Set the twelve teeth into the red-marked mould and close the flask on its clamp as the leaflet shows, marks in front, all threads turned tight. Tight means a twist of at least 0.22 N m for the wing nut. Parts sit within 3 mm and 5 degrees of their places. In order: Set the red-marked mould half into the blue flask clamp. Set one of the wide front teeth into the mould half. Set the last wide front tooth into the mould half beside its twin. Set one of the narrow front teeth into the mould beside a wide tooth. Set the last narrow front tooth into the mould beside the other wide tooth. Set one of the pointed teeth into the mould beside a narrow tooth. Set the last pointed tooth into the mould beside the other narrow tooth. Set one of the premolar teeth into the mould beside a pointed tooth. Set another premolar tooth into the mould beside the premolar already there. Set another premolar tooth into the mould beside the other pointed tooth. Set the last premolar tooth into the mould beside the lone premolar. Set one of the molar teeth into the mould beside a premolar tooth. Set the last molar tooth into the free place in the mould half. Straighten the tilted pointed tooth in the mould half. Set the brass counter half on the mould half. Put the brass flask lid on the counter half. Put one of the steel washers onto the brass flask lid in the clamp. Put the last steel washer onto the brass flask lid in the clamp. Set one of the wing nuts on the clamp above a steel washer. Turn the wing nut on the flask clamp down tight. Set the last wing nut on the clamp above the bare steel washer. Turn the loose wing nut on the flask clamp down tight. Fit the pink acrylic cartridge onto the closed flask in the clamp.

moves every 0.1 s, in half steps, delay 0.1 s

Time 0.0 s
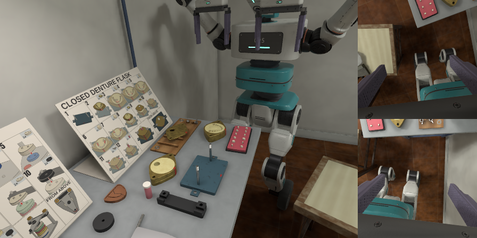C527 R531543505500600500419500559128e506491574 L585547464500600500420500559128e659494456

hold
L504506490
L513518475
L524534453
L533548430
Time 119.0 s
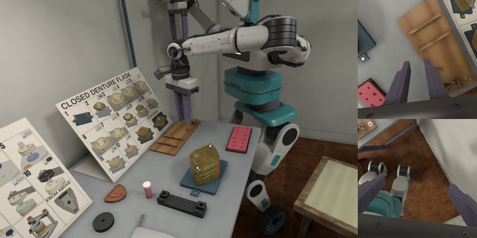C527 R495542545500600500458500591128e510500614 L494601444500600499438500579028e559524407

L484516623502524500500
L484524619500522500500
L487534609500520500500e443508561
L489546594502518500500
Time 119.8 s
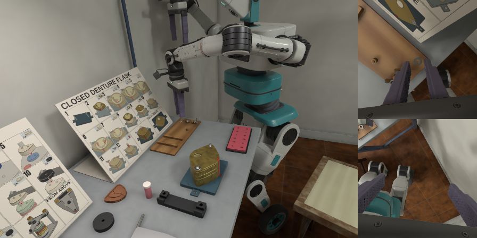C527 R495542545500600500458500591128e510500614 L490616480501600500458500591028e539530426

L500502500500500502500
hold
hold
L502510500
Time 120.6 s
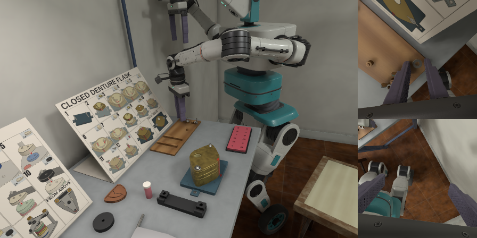C527 R495542545500600500458500591128e510500614 L490621480500600500458500591028e539532426

L500510500500500500472
hold
hold
hold
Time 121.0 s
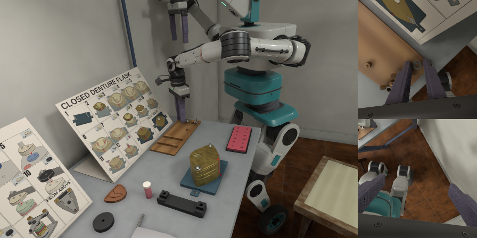C527 R495542545500600500458500591128e510500614 L490621480500600500458500591019e539533426

L500500500
L500486500
L502466498e508476498
L505444484e519464489
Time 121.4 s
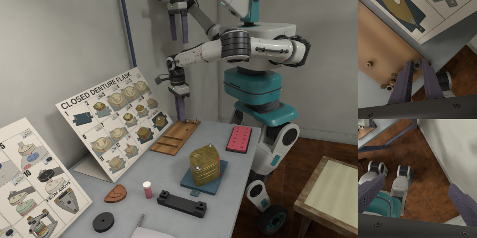C527 R495542545500600500458500591128e510500614 L490616479500600500458500591019e539531426

L510428466
L519430439
L528442411
L533460395e569486433
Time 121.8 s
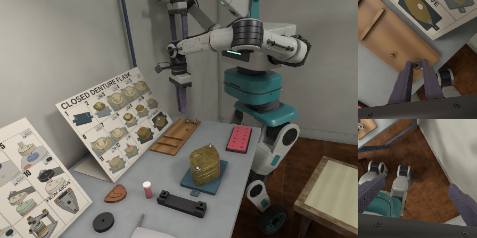C527 R495542545500600500458500591128e510500614 L494604466499600500458499591019e549524416

L537476388e573492435
L538486386e573504439
L536494386e573510445
L536498386e572514453
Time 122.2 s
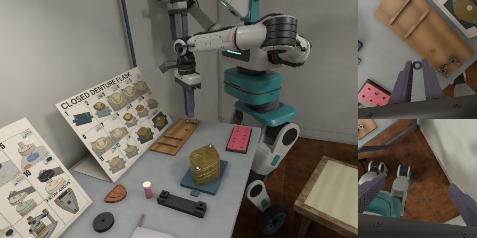C527 R495542545500600500458500591128e510500614 L503600438499600501458499591019e566525402

L536500386e572516459
L538502386e570518465
L536502386e563518471
L533504395e553516479
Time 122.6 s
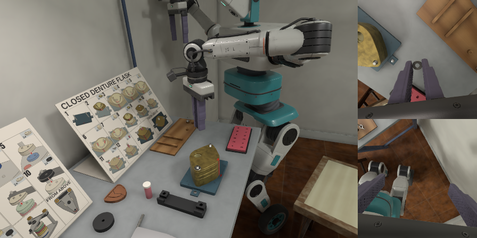C527 R495542545500600500458500591128e510500614 L511600413499600501458499591019e582529393

L528506411
L519508437
L512508461
L507506482
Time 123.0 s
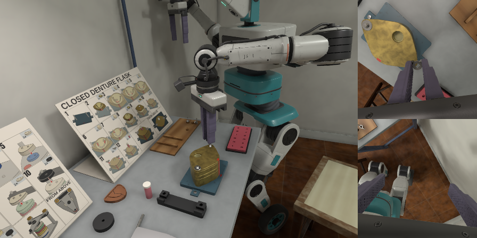C527 R495542545500600500458500591128e510500614 L515602400500600500458500591019e590532391

hold
L500500500
hold
L498500500
L498504500
L500510500
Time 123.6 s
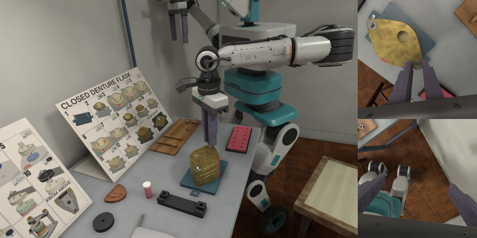C527 R495542545500600500458500591128e510500614 L515602400500600500458500591019e590532391

L500512500
L500510500
L500508500
L500508500
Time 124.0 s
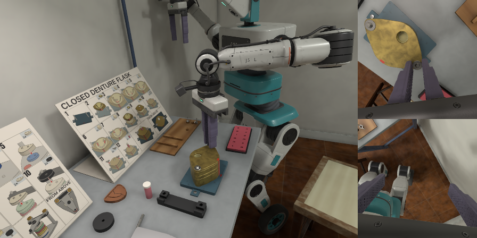C527 R495542545500600500458500591128e510500614 L515604400500600500458500591019e590533390

hold
hold
hold
L500500500500500500510
L500500500500500500509
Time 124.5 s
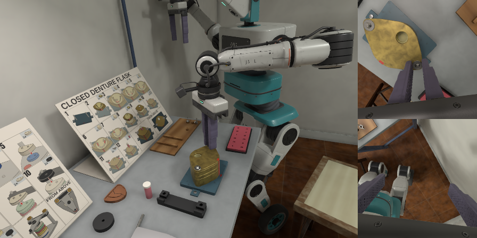C527 R495542545500600500458500591128e510500614 L515605400500600500458500591019e590533390

hold
hold
L500492502
L500478504
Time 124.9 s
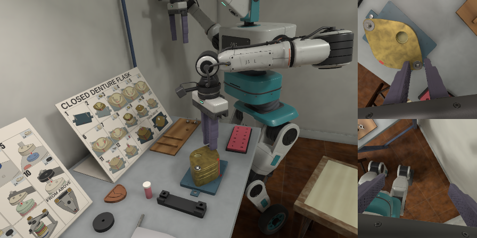C527 R495542545500600500458500591128e510500614 L515604400500600500458500591028e590533390

L497472526500492500492
L491480562500478500500
L488488590500468500500e467476514
L487494605500462500500e459472518
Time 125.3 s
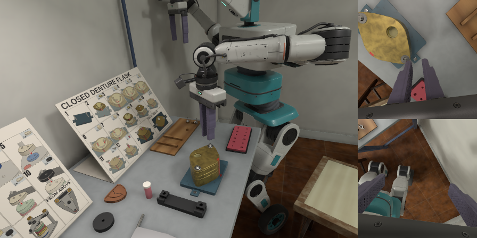C527 R495542545500600500458500591128e510500614 L513600415500600499442500582020e586529392

L487498613500460500500e451474522
L484500615502460500500e445474527
L484502615502458500500e440474533
L484504615502458500500e436476539
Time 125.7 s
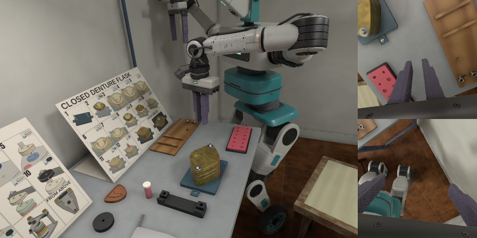C527 R495542545500600500458500591128e510500614 L510600441500600499420501560020e574523399

L487510613502460500500e434478545
L487520611502460500500e431484551
L487534599502464500500e435494551
L488548580502472502500
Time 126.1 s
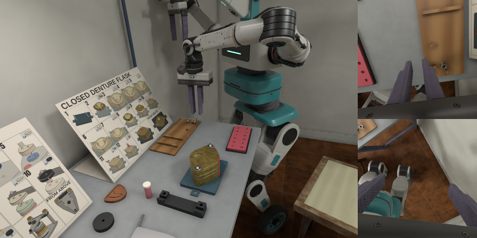C527 R495543545500600500458500591128e510500614 L507604462500600499407501538020e558519410

L493550552502480502500
L497540524502490500500
L498526508
hold
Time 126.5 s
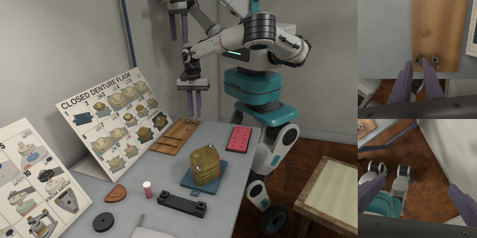C527 R495542545500600500458500591128e510500614 L506613469500600500404500529020e552522414

hold
L500500498
hold
hold
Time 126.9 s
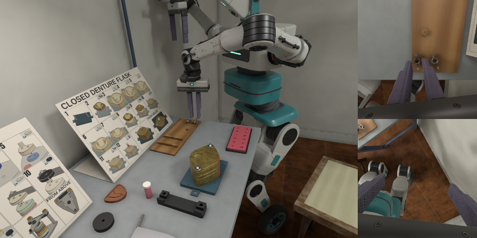C527 R495542545500600500458500591128e510500614 L506613469500600500404500529020e552523414

L502512500
L502522500
L500522500
L500516500500500500480
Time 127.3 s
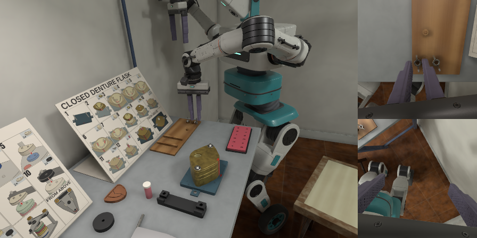C527 R495542545500600500458500591128e510500614 L507617469500600500404500529020e551524414

L500508500
hold
hold
hold
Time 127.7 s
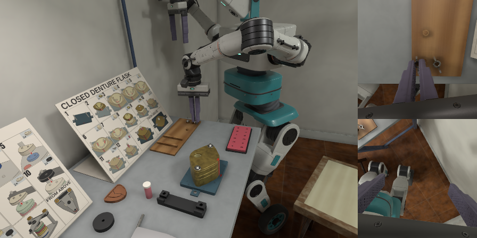C527 R495542545500600500458500591128e510500614 L507618469500600500404500529003e551525414

hold
L500496500
L500482500
L500464496
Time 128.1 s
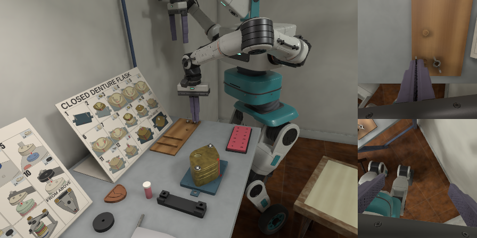C527 R495542545500600500458500591128e510500614 L507615469500600500404500529003e551524414

L503444486
L504428468500496500500e537466484
L507430438500492500500e553470471
L512442408500488500500e568486457
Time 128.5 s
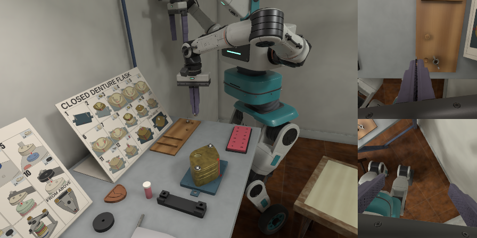C527 R495542545500600500458500591128e510500614 L508601459499600500403499525003e560518409

L515462391500486498500e572500451
L514478383498486498500
L514490381498486500500
L516496381498486500500
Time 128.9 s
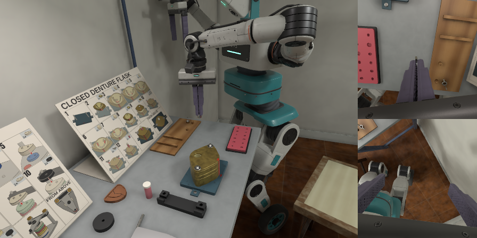C527 R495542545500600500458500591128e510500614 L510596436500600501401500516003e576521399

L516500381498486500500e557518473
L514502383498486500500e549518478
L513504393498486500500e539518484
L513506406498488500500e529516487
